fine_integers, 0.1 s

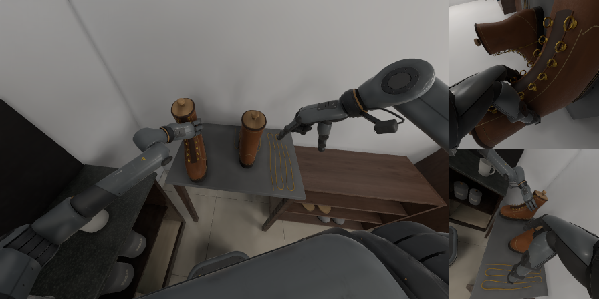R 366 -322 306, 1 0 -100, 68 73 1, 71, tips 17 -13 122, 29 105 123, 6 44 75, -13 40 67. L 670 -2 172, 89 -17 -43, 18 98 -1, 77, tips 22 0 124, 28 -95 125, 6 -94 125, -17 -93 121. Base. Camera 127 -21 631, 62 -17 -76, -27 -96 0
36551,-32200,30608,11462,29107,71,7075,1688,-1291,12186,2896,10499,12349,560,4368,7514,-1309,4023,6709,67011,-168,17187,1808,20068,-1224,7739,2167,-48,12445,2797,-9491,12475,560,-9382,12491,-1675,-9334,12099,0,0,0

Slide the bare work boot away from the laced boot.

36369,-32209,30661,11457,29087,73,7060,1682,-1267,12195,2906,10497,12349,560,4334,7569,-1300,4038,6721,66637,751,16664,1744,19972,-1073,6248,1282,-2953,12243,2698,-7491,12469,560,-8521,12400,-1683,-9023,12115,1,0,-3
